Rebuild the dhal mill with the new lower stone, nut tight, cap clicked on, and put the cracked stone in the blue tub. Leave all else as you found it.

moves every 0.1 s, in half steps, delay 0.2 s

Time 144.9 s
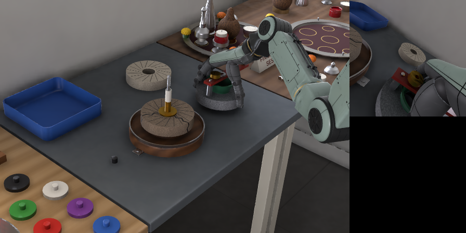C533 R541704596491599495424497565115t522480644i528632646m505631648r484626646e596660501

R501506498
R501504498t493537504m501480502
R502500496t492538504
hold
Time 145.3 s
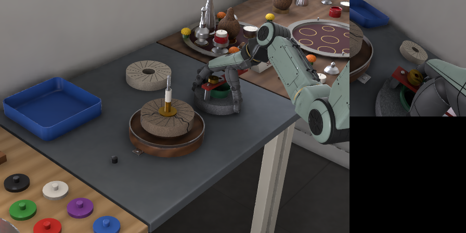C533 R541707596492600495424497565115t525481645i528633645m505632647r484627645e596660501

R503498499t491537504i499464508
hold
R501492498500500500500
Rt491537504m502480502r502489502
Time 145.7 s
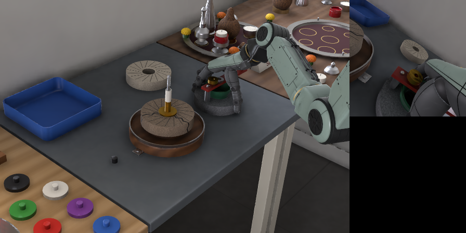C533 R541707596492600495424498565115t523481645i528634645m505632647r484628645e595660501

R500492500
hold
R501490498
hold
